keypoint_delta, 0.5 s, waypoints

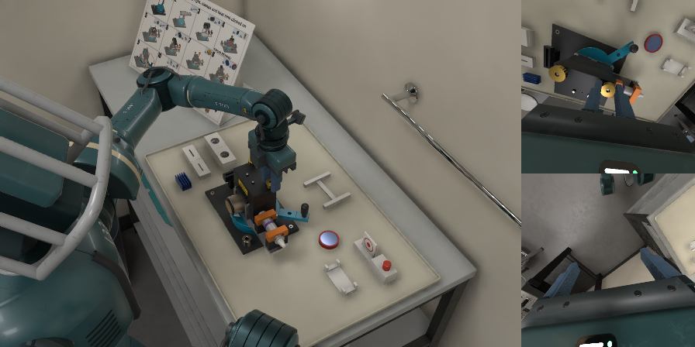R 4 768 284, 0 100 0, 3 0 100, 110. L 24 918 854, 0 100 0, 57 0 -82, 23. Base. Camera 1935, 0 72 69, 100 0 0

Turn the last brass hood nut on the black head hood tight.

R499500500 L499500500466500519535500483 B500500500
